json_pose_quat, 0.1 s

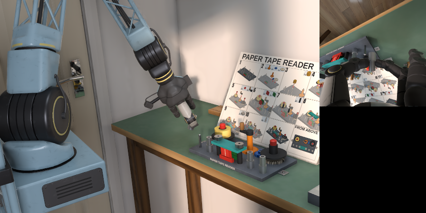R 587 173 97, 43 -5 -90, 31 95 9, 13, tips 0 -21 158, 30 105 172, 0 16 160, -30 101 174. Base. Camera -125 -1006 621, 43 85 -32, 87 -48 -9
{"arm": {"position": [0.587, 0.173, 0.097], "rotation": [0.222, 0.162, 0.961, 0.012], "gripper": 0.013, "thumb": [0.000, -0.021, 0.158], "index": [0.030, 0.105, 0.172], "middle": [0.000, 0.016, 0.160], "ring": [-0.030, 0.101, 0.174]}, "base": [0.000, 0.000, 0.000]}

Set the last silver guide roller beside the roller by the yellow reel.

{"arm": {"position": [0.587, 0.171, 0.098], "rotation": [0.239, 0.193, 0.952, -0.002], "gripper": 0.000, "thumb": [0.000, -0.018, 0.157], "index": [0.030, 0.106, 0.171], "middle": [0.000, 0.010, 0.157]}}
